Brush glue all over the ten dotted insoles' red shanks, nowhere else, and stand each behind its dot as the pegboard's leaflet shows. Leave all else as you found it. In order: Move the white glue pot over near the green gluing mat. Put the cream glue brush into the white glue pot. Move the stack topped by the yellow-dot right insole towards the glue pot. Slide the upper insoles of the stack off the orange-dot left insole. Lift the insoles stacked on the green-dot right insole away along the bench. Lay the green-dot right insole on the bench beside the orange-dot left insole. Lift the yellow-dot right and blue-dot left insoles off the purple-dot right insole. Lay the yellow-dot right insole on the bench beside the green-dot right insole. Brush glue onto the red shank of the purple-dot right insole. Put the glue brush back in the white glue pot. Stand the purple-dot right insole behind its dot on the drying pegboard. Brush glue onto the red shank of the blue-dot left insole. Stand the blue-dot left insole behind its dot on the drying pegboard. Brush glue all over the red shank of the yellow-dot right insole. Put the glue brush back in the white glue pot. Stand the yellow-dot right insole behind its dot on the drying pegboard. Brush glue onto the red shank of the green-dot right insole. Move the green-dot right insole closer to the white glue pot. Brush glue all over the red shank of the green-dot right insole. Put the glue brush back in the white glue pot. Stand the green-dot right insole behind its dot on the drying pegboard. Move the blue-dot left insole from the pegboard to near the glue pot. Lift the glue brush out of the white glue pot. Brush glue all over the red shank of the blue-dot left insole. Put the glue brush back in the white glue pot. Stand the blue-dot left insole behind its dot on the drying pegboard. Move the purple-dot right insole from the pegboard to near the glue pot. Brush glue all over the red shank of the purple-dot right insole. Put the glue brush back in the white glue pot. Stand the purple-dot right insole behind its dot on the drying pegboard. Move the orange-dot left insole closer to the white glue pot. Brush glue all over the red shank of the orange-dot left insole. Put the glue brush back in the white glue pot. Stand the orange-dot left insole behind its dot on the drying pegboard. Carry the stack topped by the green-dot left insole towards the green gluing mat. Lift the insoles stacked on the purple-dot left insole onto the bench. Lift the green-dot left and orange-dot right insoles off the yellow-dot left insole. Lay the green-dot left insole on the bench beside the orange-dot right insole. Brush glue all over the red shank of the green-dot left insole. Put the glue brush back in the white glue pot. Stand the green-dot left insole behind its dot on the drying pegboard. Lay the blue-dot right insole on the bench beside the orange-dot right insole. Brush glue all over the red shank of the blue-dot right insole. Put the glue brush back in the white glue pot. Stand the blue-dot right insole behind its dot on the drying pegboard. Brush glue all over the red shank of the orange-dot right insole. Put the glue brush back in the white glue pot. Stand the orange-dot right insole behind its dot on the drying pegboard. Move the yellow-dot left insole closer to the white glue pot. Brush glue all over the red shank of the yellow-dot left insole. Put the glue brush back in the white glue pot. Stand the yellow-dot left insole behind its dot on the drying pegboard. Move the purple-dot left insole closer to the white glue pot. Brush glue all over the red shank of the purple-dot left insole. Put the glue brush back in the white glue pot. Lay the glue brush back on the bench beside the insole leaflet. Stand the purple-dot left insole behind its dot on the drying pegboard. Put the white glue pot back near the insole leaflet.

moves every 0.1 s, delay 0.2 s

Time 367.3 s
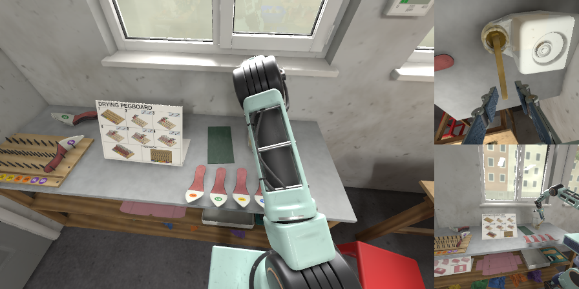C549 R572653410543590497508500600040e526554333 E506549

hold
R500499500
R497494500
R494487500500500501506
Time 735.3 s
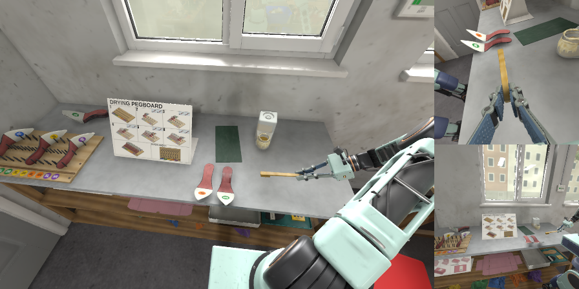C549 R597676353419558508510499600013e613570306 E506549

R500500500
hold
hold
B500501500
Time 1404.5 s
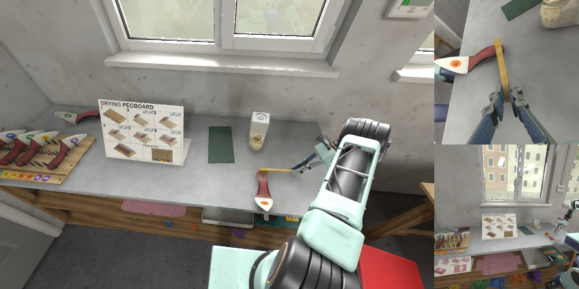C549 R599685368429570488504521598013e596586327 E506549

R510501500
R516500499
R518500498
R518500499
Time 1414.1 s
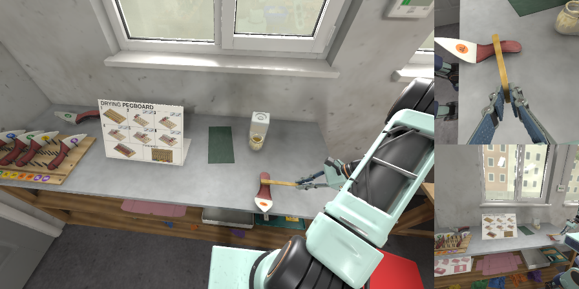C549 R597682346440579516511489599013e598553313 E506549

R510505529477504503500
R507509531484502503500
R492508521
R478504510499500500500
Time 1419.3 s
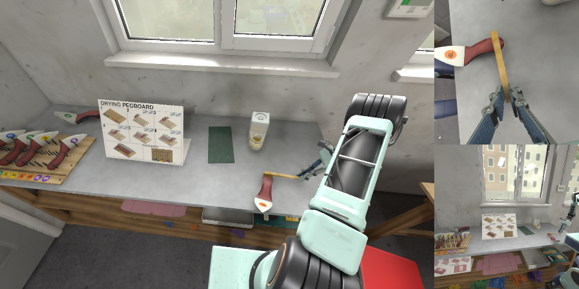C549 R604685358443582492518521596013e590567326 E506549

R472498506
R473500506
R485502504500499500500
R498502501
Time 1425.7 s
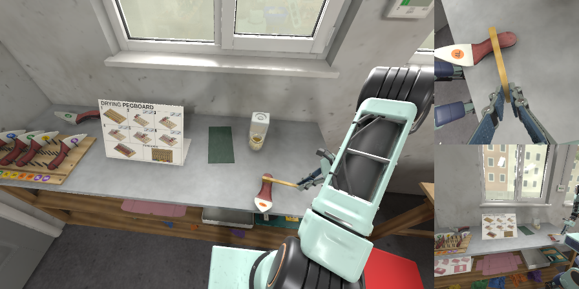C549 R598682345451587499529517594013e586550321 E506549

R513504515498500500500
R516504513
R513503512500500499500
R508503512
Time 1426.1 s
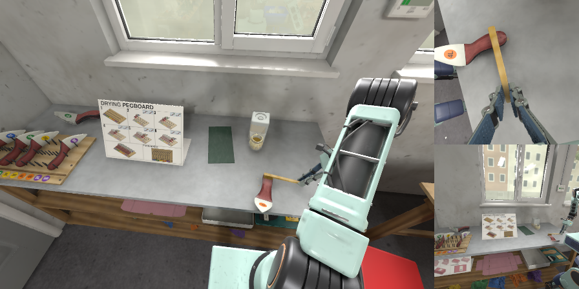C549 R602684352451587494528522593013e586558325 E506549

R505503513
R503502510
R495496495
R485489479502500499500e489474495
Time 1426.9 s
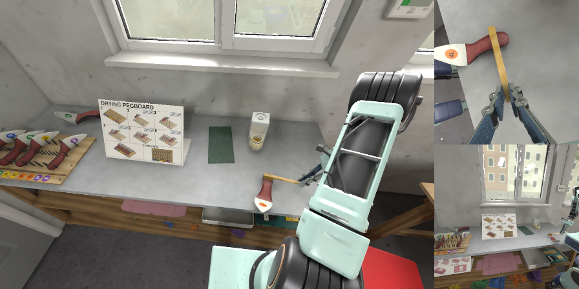C549 R600682348453588497528518594013e585554324 E506549

R504505513495499501500
R508505517
R513504516498500500500
R516503514
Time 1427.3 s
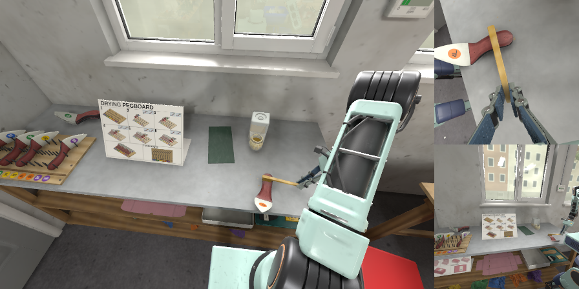C549 R599684349452588494528521594013e584554324 E506549

R513503512
R508503512500500499500
R505504514
R503502510501500499500
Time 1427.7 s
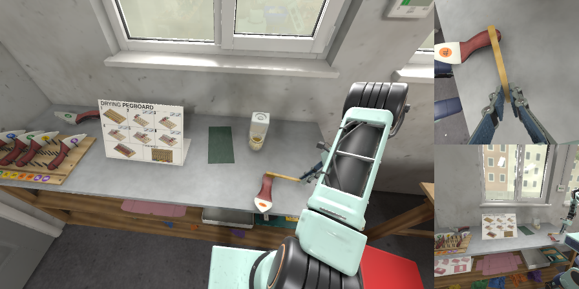C549 R605685355453588493528523593013e586561326 E506549

R495493488503501499500
R486484466505501498500
R483487459514500496500
R485495461522499493500
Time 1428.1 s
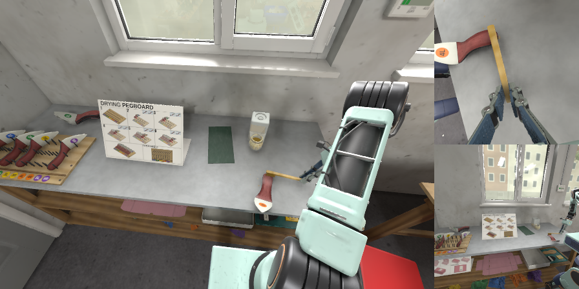C549 R604684353454589495529520594013e585560326 E506549

R488498466523500493500
R493498479513500496500
hold
R499501501
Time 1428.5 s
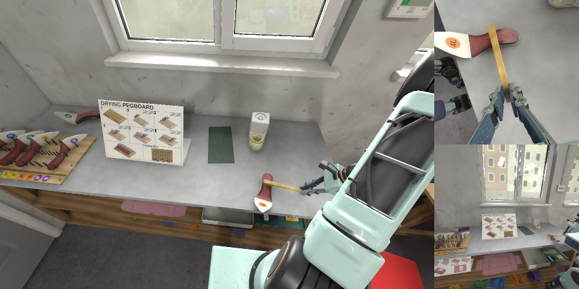C549 R599681338463590522530489595013e589539309 E506549

hold
R502500504497500502500
R508502519486500506500
R513504532476500510500
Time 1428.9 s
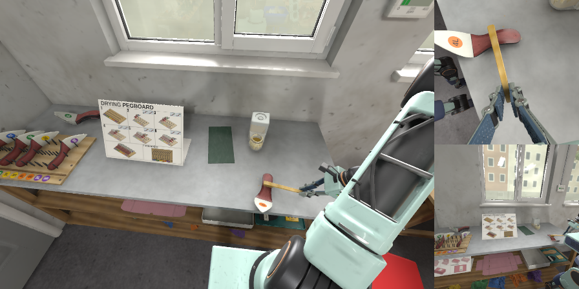C549 R598681337463590522529489595013e590538307 E506549

R514509537478499508500
R515512536487500504500
R502509525
R485504513
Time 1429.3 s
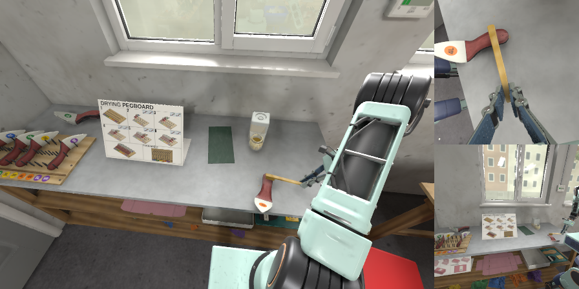C549 R604684351452588496528520594013e587554322 E506549

R484501505501500499500
R495501501500500499500
R508502497
R517501494
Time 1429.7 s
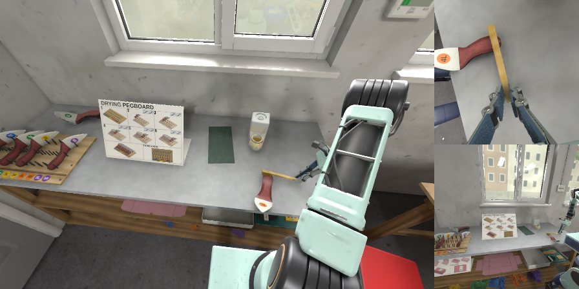C549 R600685356453588494528521594013e585559326 E506549

R521500493
R520500493500499499500
R506498498
R489497504
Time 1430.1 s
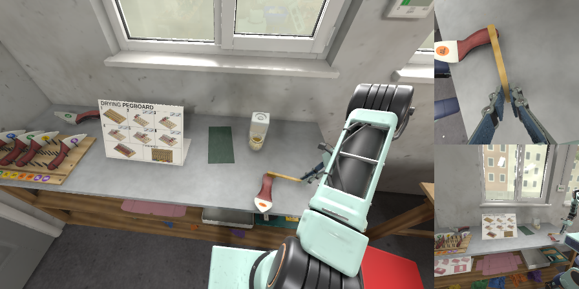C549 R607686354453588494528521593013e588561325 E506549

R479498508e484494507
R477500508e484495507
R486502504499500500500
R498502501
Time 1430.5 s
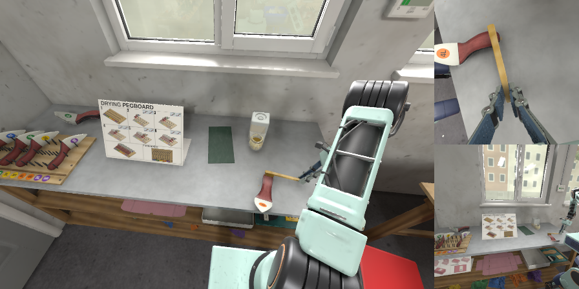C549 R604685355453588494528521594013e585560326 E506549

R508501497500500500500
R516501494
R520500493500500499500
R521500493
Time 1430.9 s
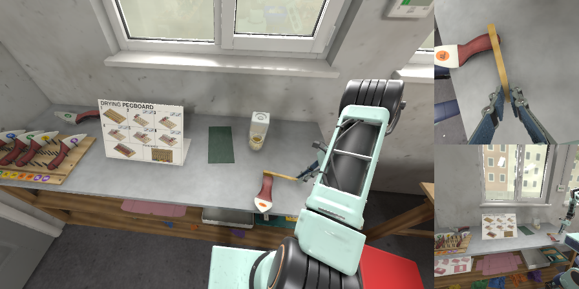C549 R603686355454588493528522594013e584559327 E506549

R507498498
R489497504
R478498508
R477500508
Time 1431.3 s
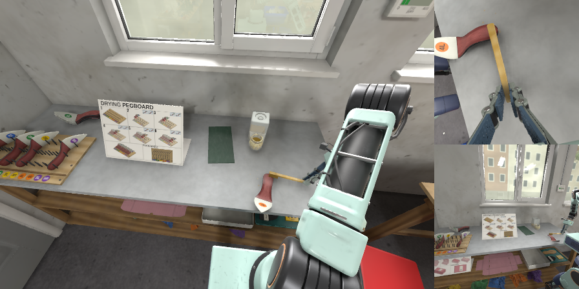C549 R607685354454589493528521594013e587561326 E506549

R486502504
R497502501500500500500
R508501498500500499500
R516500495
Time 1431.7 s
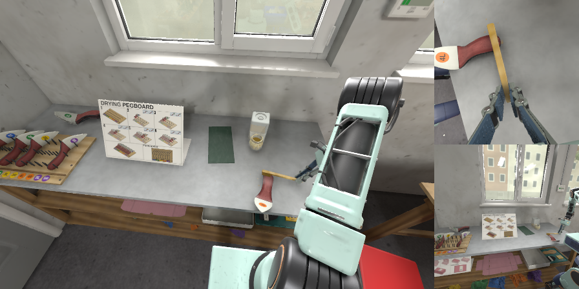C549 R600685356455589493528522594013e582558327 E506549

R521500493
R521500493
R507499497
R489497504
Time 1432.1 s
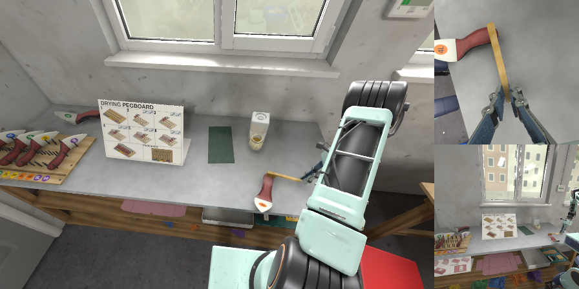C549 R607685354456589493528521594013e585560326 E506549

R478497507
R477500507499500499500
R486502505
R497502502
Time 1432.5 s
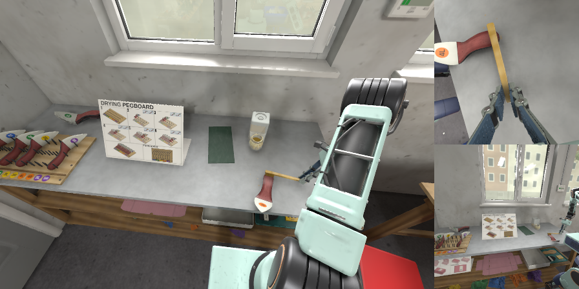C549 R603685355456590493528521594013e584558326 E506549

R509501497500499500500
R517501494
R520500493500500499500
R520500493
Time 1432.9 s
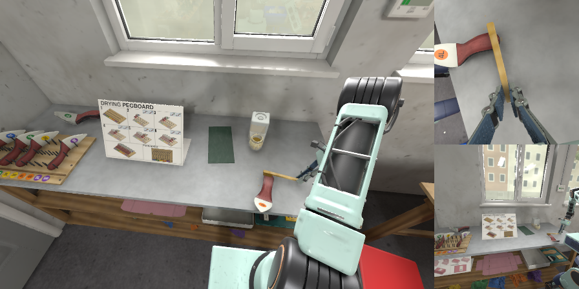C549 R602685356457590492528522594013e582558327 E506549

R507499498
R489497504
R478497508
R477500508
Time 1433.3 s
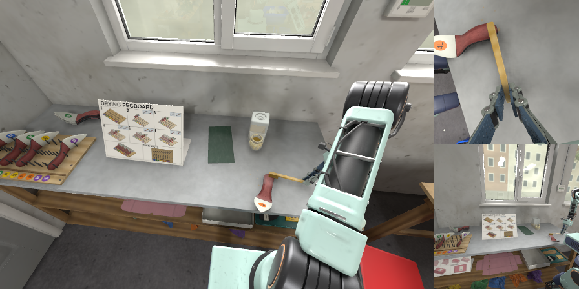C549 R607685354457590492528522593013e585560326 E506549

R487502505
R497502501500500500500
R508501497
R516501494500500499500
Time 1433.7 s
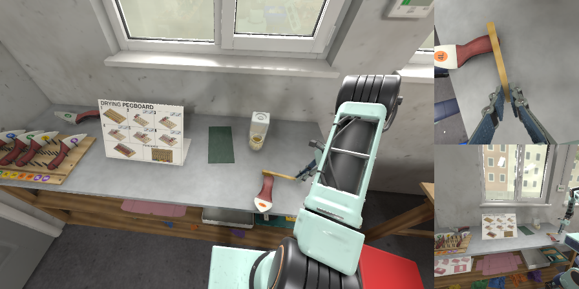C549 R600685356458590492528522594013e581557327 E506549

R521500493
R520500493
R506499498
R489497503
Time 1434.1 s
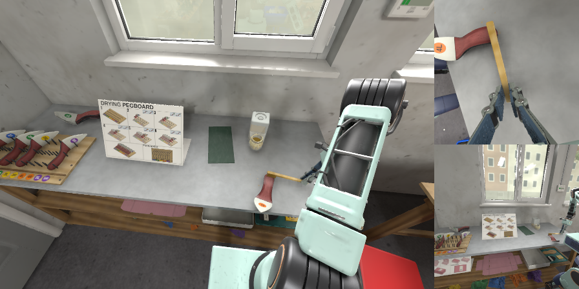C549 R607685354458591492528521594013e584559326 E506549

R478497507
R477500508
R486502505499500500500
R498502501
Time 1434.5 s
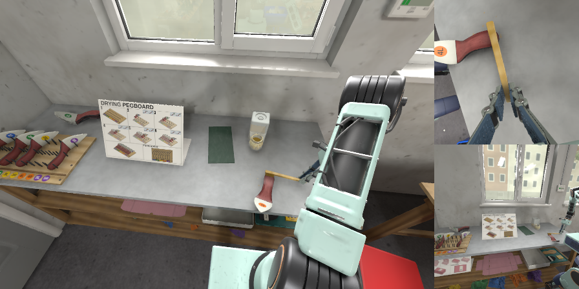C549 R602685355459591492528521594013e582557327 E506549

R508502497500500500500
R516501495500500499500
R521500495
R521500495500499499500
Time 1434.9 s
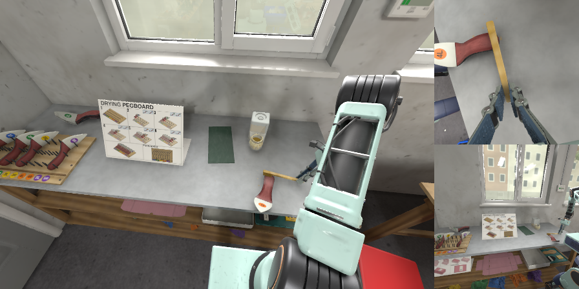C549 R602685355459591491528522593013e581557327 E506549

R505494486502499499500e499489495
R485487473505500498500
R476487468514501495500
R477495468523500493500
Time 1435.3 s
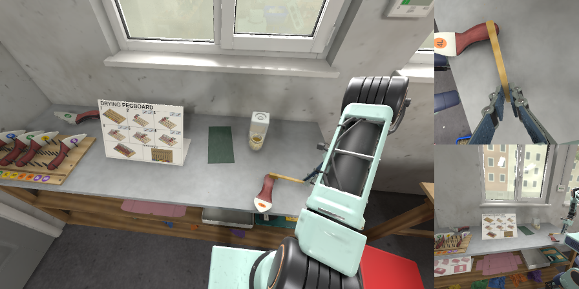C549 R607684350461592493528519594013e583557326 E506549

R483499471522499493500
R492499483511500497500
hold
R499501501
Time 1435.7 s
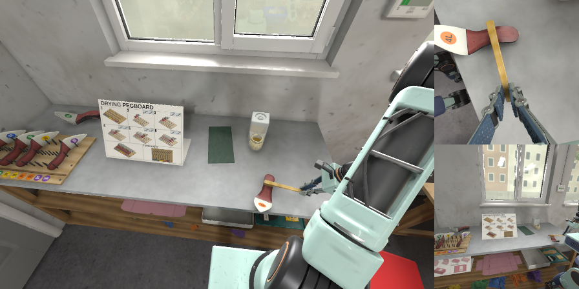C549 R599681338470593520529489595013e586537310 E506549

hold
R500496500
R500488500
R497480506500499498500
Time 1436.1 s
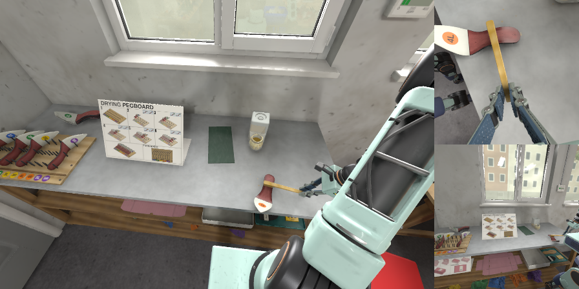C549 R598681337469593520529489595013e587536307 E506549

R491474521499497496500
R486470534498495494500
R483470540497494492500
R483471541497494492500
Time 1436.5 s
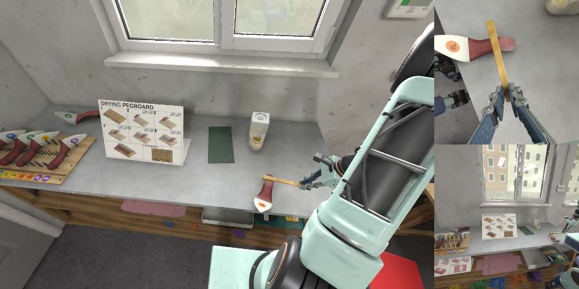C549 R596672343473594519526488596013e580530306 E506549

R483471540497495492500
R484471540498495493500
R483471541498494493500
R484471541497494492500
